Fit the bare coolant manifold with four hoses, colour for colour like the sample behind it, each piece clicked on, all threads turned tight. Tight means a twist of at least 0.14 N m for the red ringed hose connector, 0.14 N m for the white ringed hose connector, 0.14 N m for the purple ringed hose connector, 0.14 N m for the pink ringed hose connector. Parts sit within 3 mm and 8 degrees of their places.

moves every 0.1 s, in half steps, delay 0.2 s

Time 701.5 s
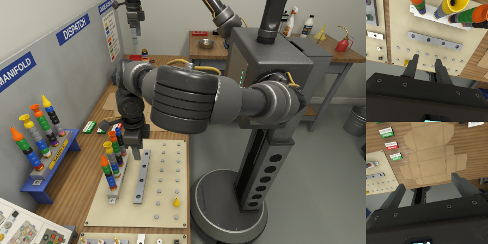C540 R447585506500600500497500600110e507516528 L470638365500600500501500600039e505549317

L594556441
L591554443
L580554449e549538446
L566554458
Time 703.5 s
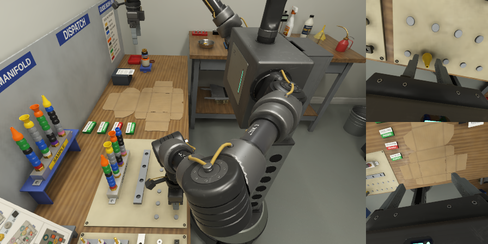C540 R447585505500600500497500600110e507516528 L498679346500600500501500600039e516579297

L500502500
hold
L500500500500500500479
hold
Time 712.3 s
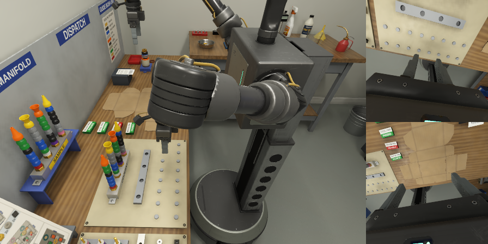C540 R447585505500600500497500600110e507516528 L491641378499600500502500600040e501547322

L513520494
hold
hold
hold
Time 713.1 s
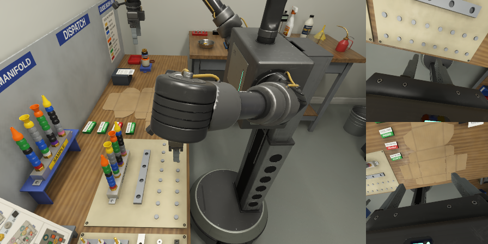C540 R447585506500600500497500600110e507516528 L497646375500600500502500600040e501550321

hold
hold
hold
hold
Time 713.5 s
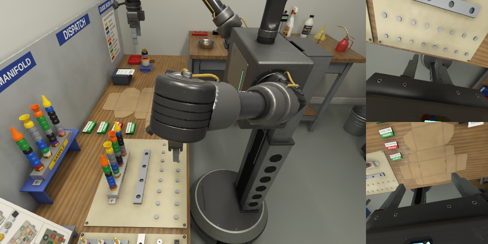C540 R447585506500600500497500600110e507516528 L497646375500600500502500600040e501550321

hold
hold
hold
hold
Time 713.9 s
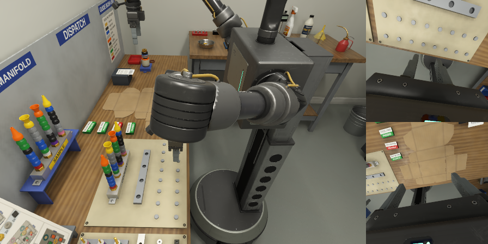C540 R447585506500600500497500600110e507516528 L497646375500600500502500600040e501550321

hold
hold
hold
hold
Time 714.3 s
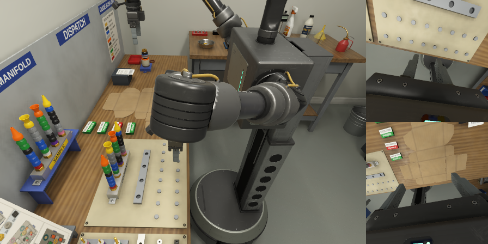C540 R447585506500600500497500600110e507516528 L497646375500600500502500600040e501550321

done
